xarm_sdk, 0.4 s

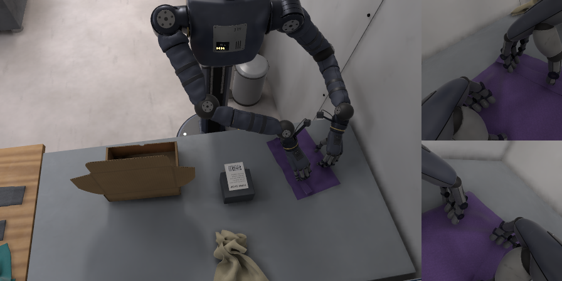R 508 261 26, -3 13 -99, 90 43 3, 69, tips 15 4 124, 21 89 125, 4 89 125, -13 90 122, -27 90 109. L 469 365 19, 4 -29 -96, -99 12 -7, 52, tips 15 -14 125, 21 -80 125, 4 -80 125, -13 -81 121, -27 -83 110. Base. Camera 986 -212 1196, -49 9 -87, 14 99 3
right.set_servo_cartesian([508.3, 261.4, 25.7, 178.1, -7.5, 115.5])
right.set_gripper_position(615)
right.move_thumb(15.3, 4.5, 124.3)
right.move_index(20.7, 88.5, 125.3)
right.move_middle(4.5, 89.3, 125.1)
right.move_ring(-12.7, 89.7, 121.6)
right.move_little(-27.0, 89.7, 109.0)
left.set_servo_cartesian([469.3, 365.5, 18.7, -175.6, -16.1, -98.3])
left.set_gripper_position(459)
left.move_thumb(15.2, -13.5, 124.5)
left.move_index(20.8, -80.5, 125.3)
left.move_middle(4.1, -80.2, 125.2)
left.move_ring(-12.6, -80.7, 121.4)
left.move_little(-27.3, -82.5, 109.6)
base.move(0.0, 0.0, 0.0)

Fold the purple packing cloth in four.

right.set_servo_cartesian([508.2, 261.4, 23.8, 178.1, -7.5, 115.5])
right.set_gripper_position(616)
right.move_thumb(15.5, 5.0, 124.5)
right.move_index(20.6, 88.7, 125.2)
right.move_middle(4.5, 89.4, 125.1)
right.move_ring(-12.6, 89.9, 121.6)
right.move_little(-27.4, 91.8, 108.9)
left.set_servo_cartesian([469.5, 365.9, 15.1, -175.6, -16.1, -98.3])
left.set_gripper_position(462)
left.move_thumb(13.7, -13.3, 124.4)
left.move_index(20.8, -80.7, 125.3)
left.move_middle(4.1, -80.3, 125.2)
left.move_ring(-12.6, -80.9, 121.4)
left.move_little(-27.3, -82.7, 109.6)
